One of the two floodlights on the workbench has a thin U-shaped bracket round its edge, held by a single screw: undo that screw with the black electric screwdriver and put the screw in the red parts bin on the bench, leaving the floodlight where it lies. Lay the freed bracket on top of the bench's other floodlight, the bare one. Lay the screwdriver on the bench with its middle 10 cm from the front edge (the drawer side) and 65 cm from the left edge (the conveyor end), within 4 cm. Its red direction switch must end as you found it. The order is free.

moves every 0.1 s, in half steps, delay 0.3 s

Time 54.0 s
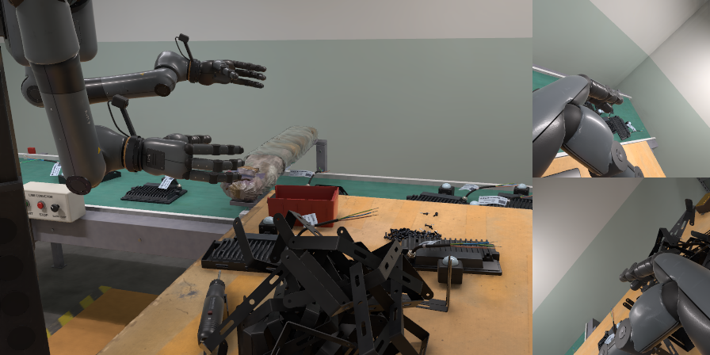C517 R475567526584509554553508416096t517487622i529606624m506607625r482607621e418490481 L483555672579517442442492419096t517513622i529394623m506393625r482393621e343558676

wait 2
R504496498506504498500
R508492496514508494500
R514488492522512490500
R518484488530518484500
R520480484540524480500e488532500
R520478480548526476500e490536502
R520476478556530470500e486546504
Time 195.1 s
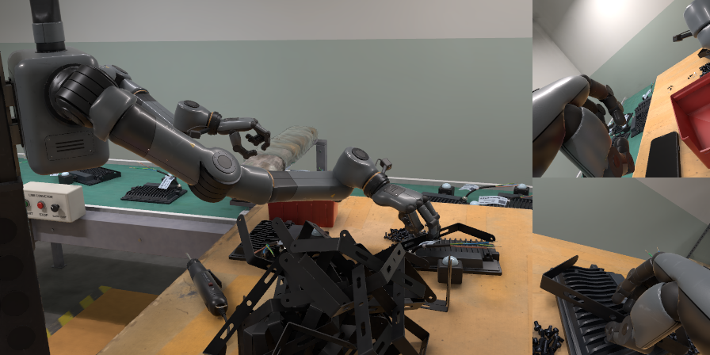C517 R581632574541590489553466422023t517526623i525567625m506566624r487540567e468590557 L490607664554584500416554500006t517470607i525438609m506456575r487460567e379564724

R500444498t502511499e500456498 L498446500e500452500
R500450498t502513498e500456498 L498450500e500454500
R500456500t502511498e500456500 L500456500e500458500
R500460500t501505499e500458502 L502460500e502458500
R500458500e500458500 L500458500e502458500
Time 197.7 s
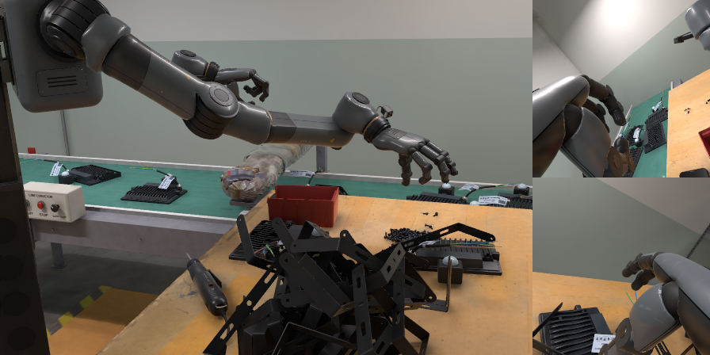C517 R581601575541591489553467422096t516476616i530618615m506613618r484581615e468556557 L490573664554584500416554500006t517470607i525438609m506456575r487460567e379530724

R478502504500496504500m500503498
R438506510500488510500
R408506510500482514500
R398506510500480514500
R396508514500480516500
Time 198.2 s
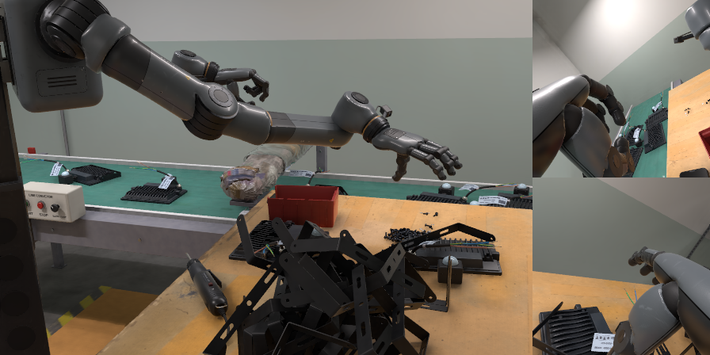C517 R579601575540591490555467423096t517463607i532630606m506631608r480629605e468557555 L490573664554584500416554500006t517470607i525438609m506456575r487460567e379530724

R398508514500480516500e448528442
R400508516498480516500e452520446
R400510514498480516500e452518452
R398510514500480518500e450516458
R398510514500480518500e450512460
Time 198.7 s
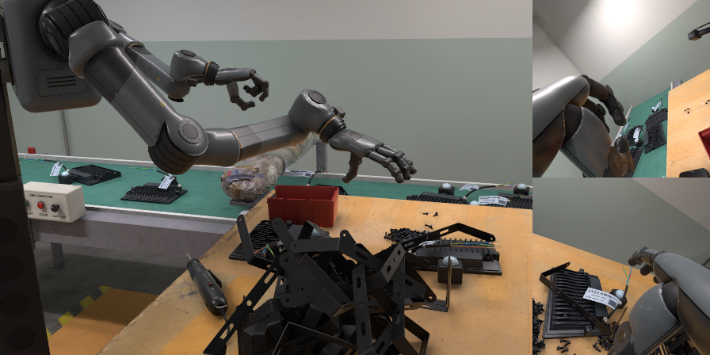C517 R553603578530595496571475434096t517463607i532630606m506631607r479631604e453569536 L490573664554584500416554500006t517470607i525438609m506456575r487460567e379530724

R398508516500480516500e452510464
R398508516498480516500e454508466
R398510514498480518500e454506468
R400510516500480518500e456502470
R404514514500480516500
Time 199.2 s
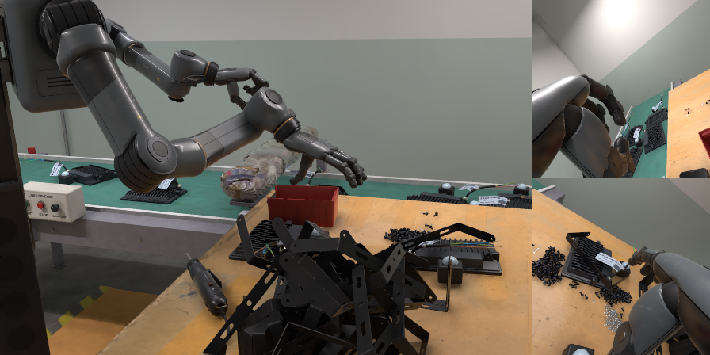C517 R525605582517599499585485449096t517463607i532630606m506631607r479631604e439573524 L490573664554584500416554500006t517470607i525438609m506456575r487460567e379530724

R416518512500482514500
R438530510500488510500
R464542506500494506500
R482552504500496504500
R496556502
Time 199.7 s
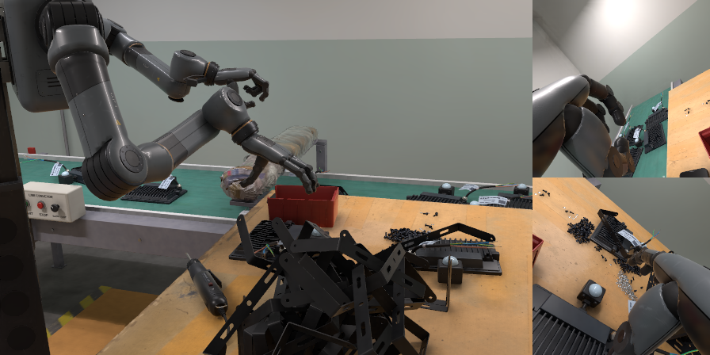C517 R501608585504600500593496464096t517463607i532630606m506631607r479631604e428573516 L490573664554584500416554500006t517470607i525438609m506456575r487460567e379530724

R498546500500500502500
R498522498e502500498
R500504500
hold
hold
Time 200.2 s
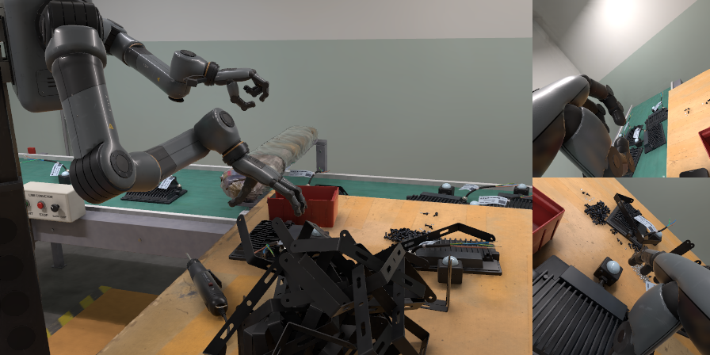C517 R494620586500600500595500469096t517463607i532630606m506631607r479631604e423574516 L490573664554584500416554500006t517470607i525438609m506456575r487460567e379530724

R502520498t500501500i500498501r500497503
R502542498t500504503i500496503m500498501r501494505
R502552498i499494505m500495505r501495504
R504550498500502500500t500504503r500497503
R502544498t500500499i500499501m500498502
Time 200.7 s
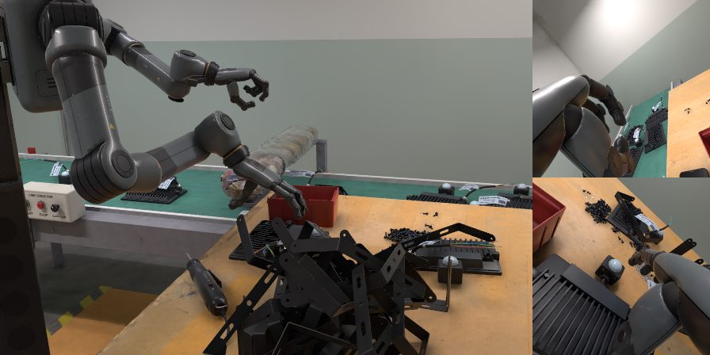C517 R494623586500600500595500469096t517463607i532630607m506631607r480631604e424574516 L490573664554584500416554500006t517470607i525438609m506456575r487460567e379530724

R500538500t500507504i500496502m500498500
R500536500t500501501i500500501m500499501e502500504
R500532500t500503502i500498501m500498501e504500502
R500520498t500498499i500501499m500499501
Ri500501499
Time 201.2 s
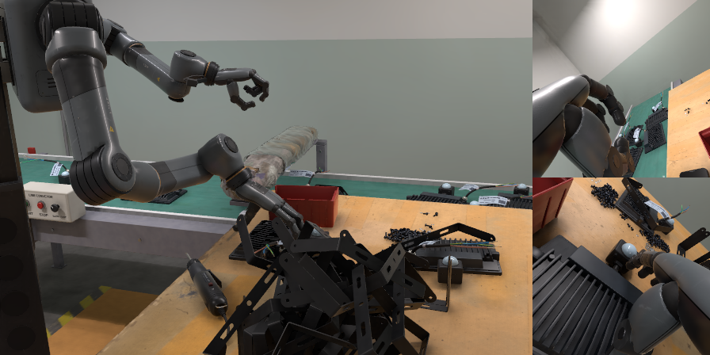C517 R495635586499600500595501468096t517467609i531624611m506627611r480626609e422576518 L490573664554584500416554500006t517470607i525438609m506456575r487460567e379530724

hold
hold
Rt500503504i499496504m500496504r501494504
Rt500505505
Ri499494504m500495504r501494504
Rt500503502i499493505m500494504r500495503
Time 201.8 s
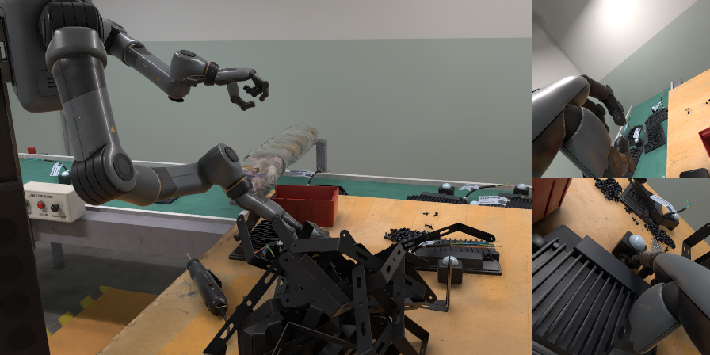C517 R495641586500600500595500468096t517469610i531624611m506625612r480625609e423576518 L490573664554584500416554500006t517470607i525438609m506456575r487460567e379530724

Ri500498501m500494503r500496503
Rt500502501m500495503r500496503
R498502502m500495504r500496503
Rt500502500m500495503r500496503
Rt500503500m500493503r500499500
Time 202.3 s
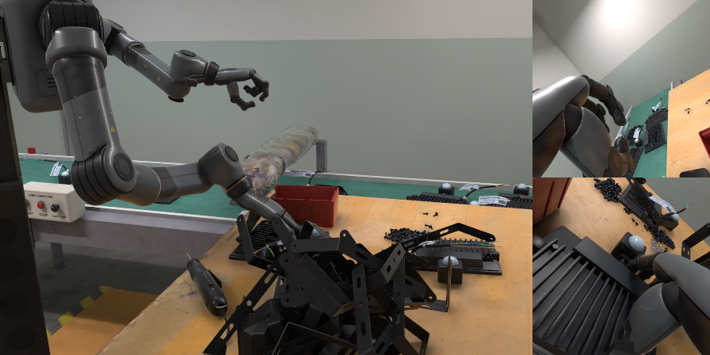C517 R495640586500600500595500468096t517474615i530619616m506618618r481617615e423576518 L490573664554584500416554500006t517470607i525438609m506456575r487460567e379530724

Rt500505502m500492504r500500499
Rt499499500
Rm500492503
Rm500491503r500501500
R498506500t500503501i500498501m500495501
